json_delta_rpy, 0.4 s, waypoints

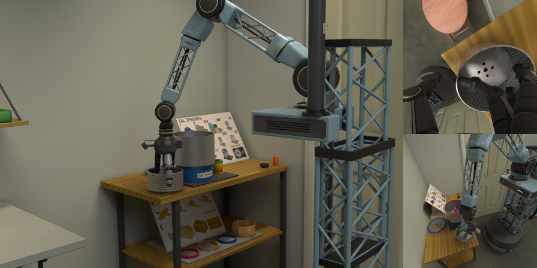R 641 204 67, 1 0 -100, 81 -59 1, 36, tips 0 -74 176, 30 100 173, 0 -15 161, -30 100 174. Camera -914 1641 569, 68 -72 -15, -73 -68 -2

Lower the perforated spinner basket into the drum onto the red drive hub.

{"arm": {"position": {"x": -0.5, "y": -0.5, "z": 60.5}, "rotation": {"roll": 0.2, "pitch": 0.2, "yaw": 7.5}, "grip": 0.11, "thumb": {"thumb_x": 0.0, "thumb_y": 2.1, "thumb_z": 0.0}, "index": {"index_x": 0.0, "index_y": -0.2, "index_z": 1.4}, "middle": {"middle_x": 0.0, "middle_y": -7.8, "middle_z": -6.4}, "ring": {"ring_x": 0.0, "ring_y": 6.0, "ring_z": -4.5}}}
